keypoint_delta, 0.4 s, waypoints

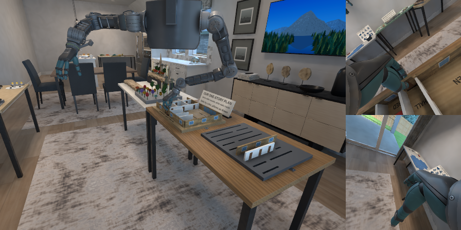R -522 160 937, 0 100 0, -17 0 -99, 96, tips 15 -12 123, 21 106 124, 4 106 125, -13 107 122. L -33 466 1307, 0 100 4, 91 -2 40, 3, tips 16 -37 125, 24 -55 125, 7 -54 126, -11 -43 55. Base. Camera 1366, 1 37 93, 100 -2 0

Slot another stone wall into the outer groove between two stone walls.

R500500500t500500500 L503505496493500501501500505t500486495i499506498m499507497r500500500 B500500500
